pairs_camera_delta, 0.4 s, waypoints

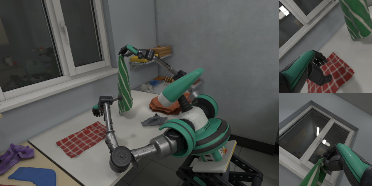R -134 -279 1252, -78 35 51, -48 -87 -14, 0, tips 15 49 121, 23 59 126, 4 50 124, -13 49 121, -28 51 109. L -241 157 1123, -5 85 52, 56 45 -69, 43, tips 15 -18 124, 21 -76 125, 4 -76 125, -13 -77 121, -28 -79 109. Base. Camera 1442, -9 -93 -35

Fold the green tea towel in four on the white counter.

R: position x=+0 y=+0 z=+0 thumb thumb_x=+3 thumb_y=+19 thumb_z=-10 index index_x=-3 index_y=-19 index_z=-8 middle middle_x=+0 middle_y=-4 middle_z=-2 ring ring_x=+0 ring_y=+0 ring_z=+0 little little_x=+0 little_y=+0 little_z=+0 | L: grip=+1 thumb thumb_x=+0 thumb_y=+0 thumb_z=+0 index index_x=+0 index_y=+0 index_z=+0 middle middle_x=+0 middle_y=+1 middle_z=+0 ring ring_x=+0 ring_y=+1 ring_z=+0 little little_x=+0 little_y=+0 little_z=+0 | base forward=+0 left=+0 turn_left=+0.0
